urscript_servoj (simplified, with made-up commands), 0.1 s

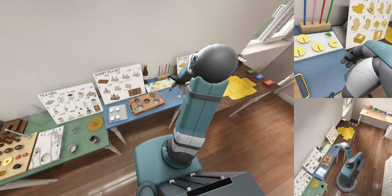R joints 25 19 122 6 29, 528 -189 184, 11 27 -96, 66 -74 -13, 74, tips 15 2 124, 21 91 126, 4 91 125. Torso joints 674. Base. Head -13 53. Camera 12 156 798, 59 -14 -80, -23 -97 0
servoj([0.4417, 0.3285, 2.1332, 0.1116, 0.4994])
rq_move(58)
set_thumb([0.015, 0.002, 0.124])
set_index([0.021, 0.091, 0.126])
set_middle([0.004, 0.091, 0.125])
set_torso([0.674])
set_base([0.000, 0.000, 0.0000])
set_head([-0.2323, 0.9203])

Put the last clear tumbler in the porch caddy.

servoj([0.5534, 0.4276, 1.9940, 0.1693, 0.5088])
set_thumb([0.015, 0.003, 0.124])
set_middle([0.004, 0.092, 0.125])
